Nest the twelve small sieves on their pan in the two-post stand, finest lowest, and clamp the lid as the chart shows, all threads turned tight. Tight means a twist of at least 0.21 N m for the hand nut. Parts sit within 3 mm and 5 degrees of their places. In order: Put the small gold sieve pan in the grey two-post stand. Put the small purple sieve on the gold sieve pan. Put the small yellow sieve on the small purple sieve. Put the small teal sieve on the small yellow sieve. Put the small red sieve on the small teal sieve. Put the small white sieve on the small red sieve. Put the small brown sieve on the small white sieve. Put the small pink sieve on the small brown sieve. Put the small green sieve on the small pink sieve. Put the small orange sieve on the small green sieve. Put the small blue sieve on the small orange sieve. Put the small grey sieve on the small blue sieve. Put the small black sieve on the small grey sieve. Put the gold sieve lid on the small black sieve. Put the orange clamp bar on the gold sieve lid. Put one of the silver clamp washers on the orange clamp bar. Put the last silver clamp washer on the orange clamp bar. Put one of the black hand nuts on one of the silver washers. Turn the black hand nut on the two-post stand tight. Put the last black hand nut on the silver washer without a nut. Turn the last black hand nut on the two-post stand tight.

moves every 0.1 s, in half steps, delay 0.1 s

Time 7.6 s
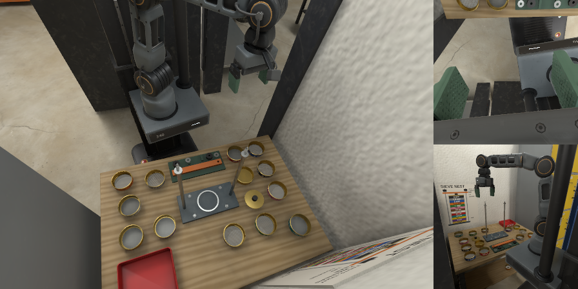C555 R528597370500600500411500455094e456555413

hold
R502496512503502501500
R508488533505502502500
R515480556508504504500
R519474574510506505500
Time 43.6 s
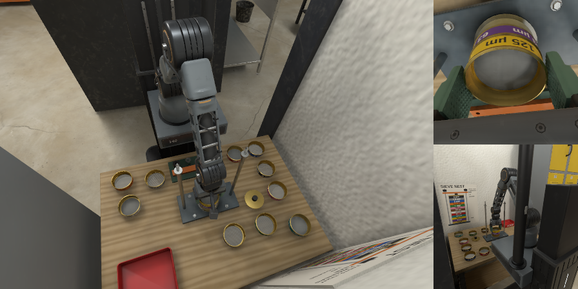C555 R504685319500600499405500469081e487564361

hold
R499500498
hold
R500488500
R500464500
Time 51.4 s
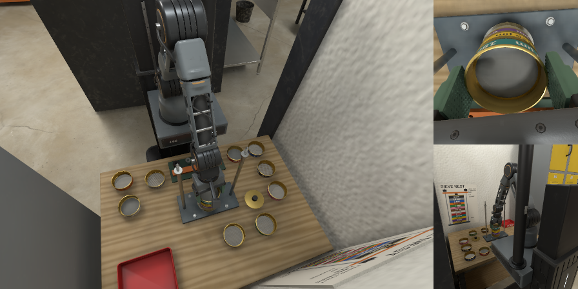C555 R505678317509598481409500458080e483558369

R500510500
hold
R500502500
hold
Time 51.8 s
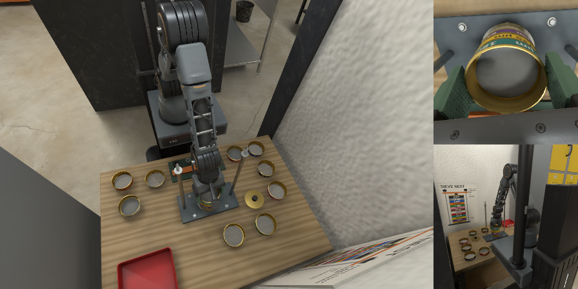C555 R505680317508598481409500458080e484559368

hold
R500502500500500500514
hold
hold
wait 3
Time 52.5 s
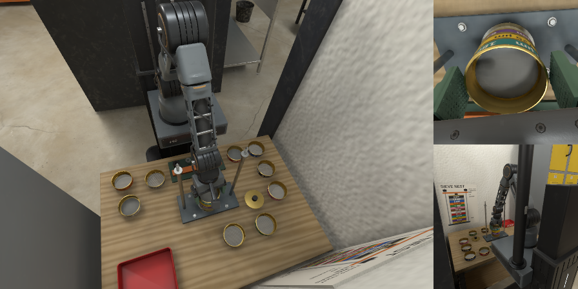C555 R505680317508598481409500458094e484559368

R500486500
R500464500
R501454504
R502460512502502499500
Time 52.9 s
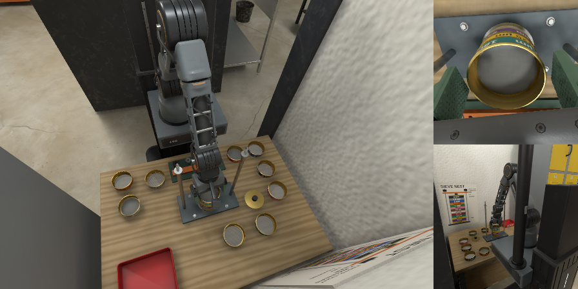C555 R505677317508598481409500458094e483557370

R507474530504504500500
R513488557508506504500
R523502579510508505500
R534510592513510506500
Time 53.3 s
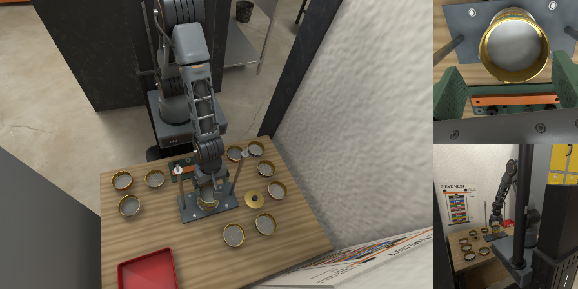C555 R506671324507598483408500460094e482554378

R546514596515512505500
R553518596515514505500
R556522594515514505500
R558526592516512503500
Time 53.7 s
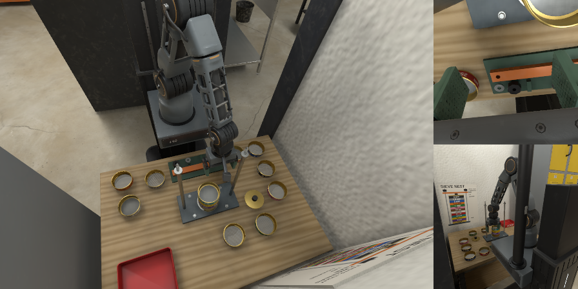C555 R515673343502600492405500469094e486553383

R556532592516512503500
R551536592516512503500
R546542590514512503500
R539550588511510502500
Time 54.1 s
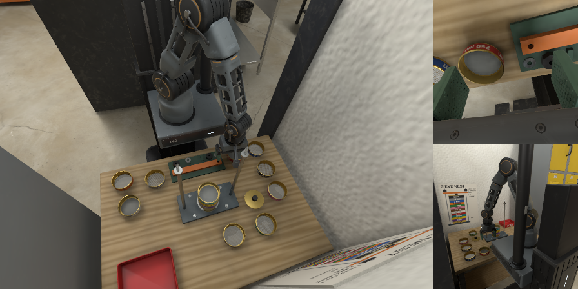C555 R527680362499600502403500477094e496555385

R530550576509508501500
R520542559508506499500
R512528538
R506514517
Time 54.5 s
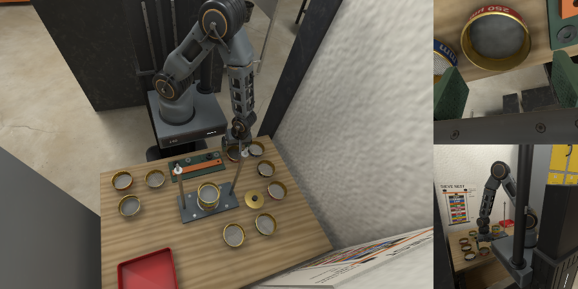C555 R533689378498600509401500483094e508561387

hold
hold
hold
hold
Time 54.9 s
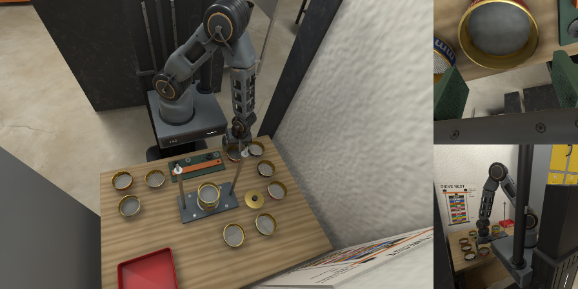C555 R534691380499599510401500484094e510562387

R505504485
R509510471
R506524470
R504534482
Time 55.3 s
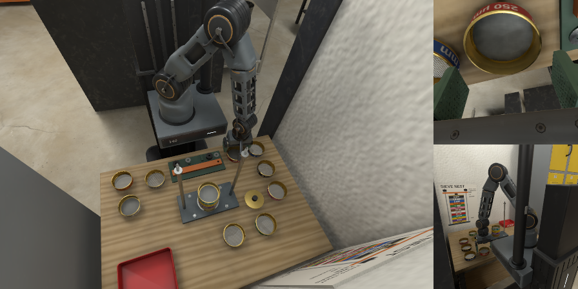C555 R535692377499599510401501483094e510563385

R501536491
R500530496
R499518498
hold
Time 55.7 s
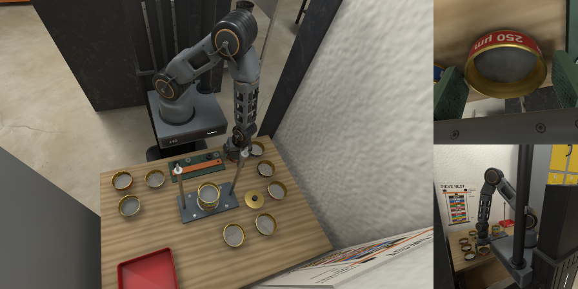C555 R536699375499599510401500483094e515568381

hold
R500500500500500500460
R500500500500500500460
R500500500500500500460
hold
R500500500500500500460
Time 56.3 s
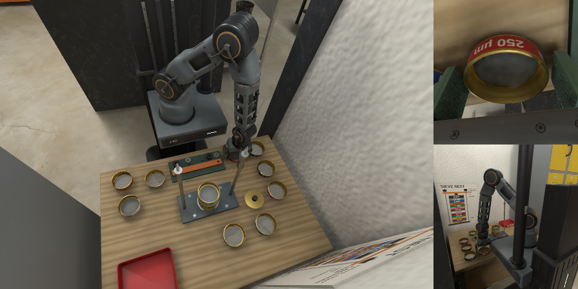C555 R536700375499599510401501483093e516569381

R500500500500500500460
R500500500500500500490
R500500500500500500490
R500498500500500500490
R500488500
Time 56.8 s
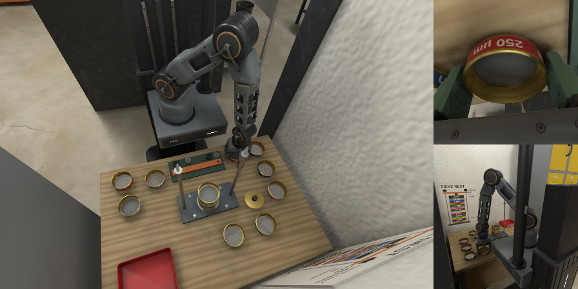C555 R536700375499599510401501483081e516569381

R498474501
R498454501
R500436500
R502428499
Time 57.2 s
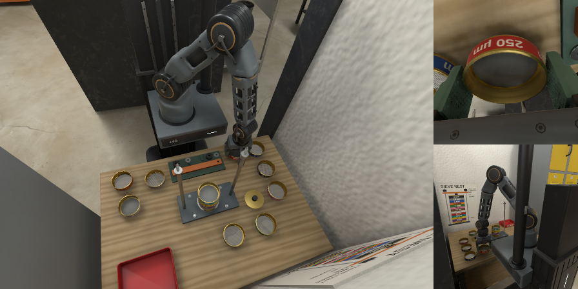C555 R535693375499600510401501483081e512565383

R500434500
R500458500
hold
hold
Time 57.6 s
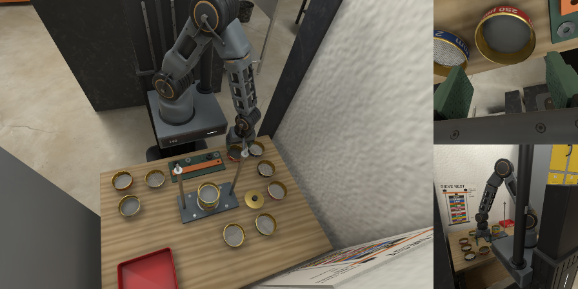C555 R535681375499600510401501483082e502557388

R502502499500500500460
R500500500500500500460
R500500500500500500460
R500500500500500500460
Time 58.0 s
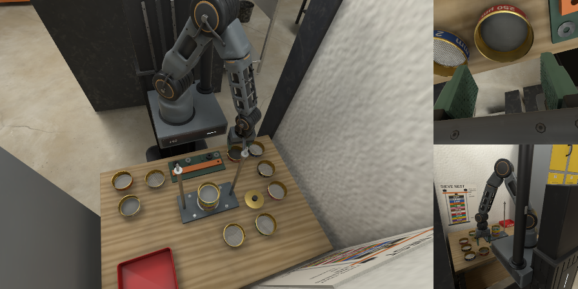C555 R536682375499599510401500483067e502557388

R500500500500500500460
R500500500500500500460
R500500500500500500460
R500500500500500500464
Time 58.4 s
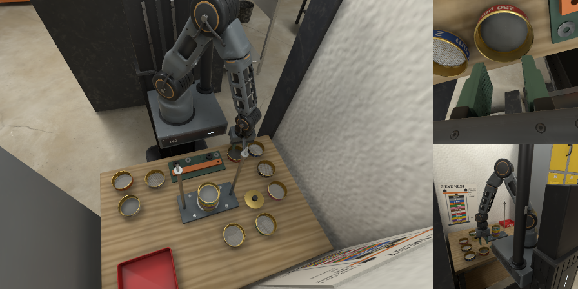C555 R536682375499600510401500483032e502557388

R500500500500502500540
R503502501498510501540
R504506500496520500540
R505508502496528500540
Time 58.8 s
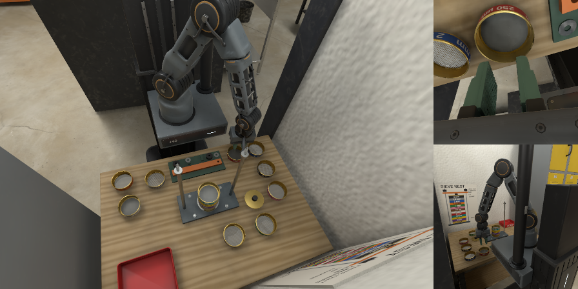C555 R536682375499600509401500488030e502557388

R505510502496532500540
R506510504494534500540
R508510504494536500540
R506508504494536500532
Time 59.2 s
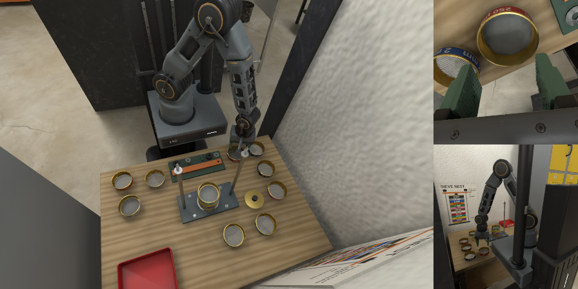C555 R537684375501600505401500512065e504558389

R505510502494534500500
R505510502494534502500
R507510502494536502500
R507508502494536502500
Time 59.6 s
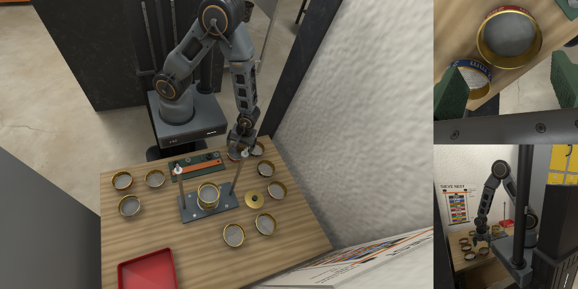C555 R539686376501600501407500537094e506559390

R506510504494534502500
R506510504495534504500
R505510502495536504500
R503508503495536504500
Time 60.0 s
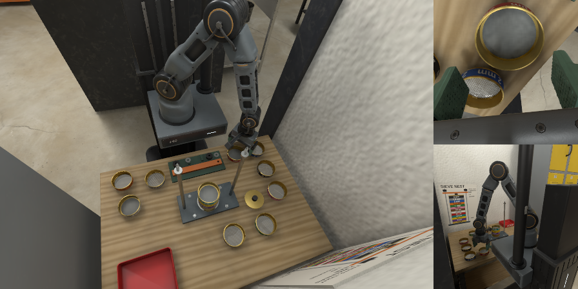C555 R540688377498600497419500559094e509561390

R504510505495534504500
R506510504495534504500
R505508502497532503500
R503506503497526503500
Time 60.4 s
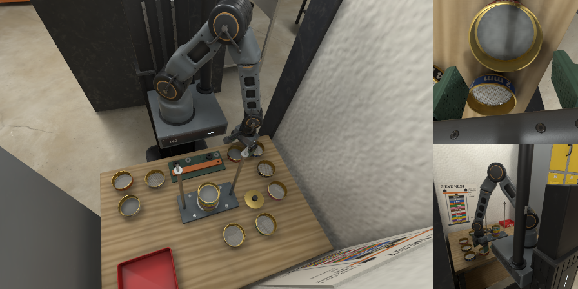C555 R541690377494600495437500578094e512563391

R503504501499518503500
R503502501499510503500
R500502500
R498500501500500500500
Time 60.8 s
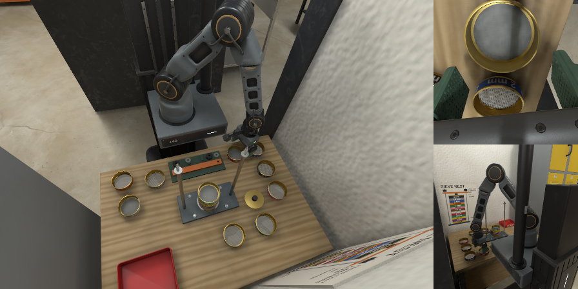C555 R542691378491599494446500584094e514564391

hold
R500500500
R495502498
R482504487
